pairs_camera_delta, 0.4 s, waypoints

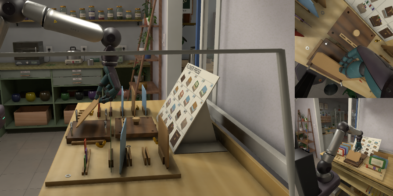R -187 0 1189, -66 75 9, 74 63 24, 0, tips 15 40 125, 24 55 125, 7 54 126, -10 43 56, -22 42 51. Base. Camera 427, -1 -97 -23

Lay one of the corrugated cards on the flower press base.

position x=-7 y=+34 z=+8 rotation rx=+0.0 ry=-1.0 rz=-0.2 thumb thumb_x=+1 thumb_y=+12 thumb_z=-4 index index_x=-1 index_y=-5 index_z=-2 middle middle_x=-1 middle_y=-6 middle_z=-3 ring ring_x=+0 ring_y=-1 ring_z=+0 little little_x=+1 little_y=-1 little_z=+1
